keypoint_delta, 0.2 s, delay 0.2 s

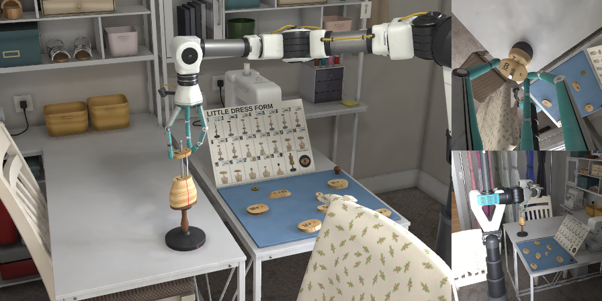R -115 631 1503, 0 100 0, 75 0 66, 41, tips 0 -71 200, 5 2 199, -4 2 200. Base. Camera 1698, -1 39 92, 100 1 0

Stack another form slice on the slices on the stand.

R500568500504500504497500498t500509501i488493495m511494495 B500500500
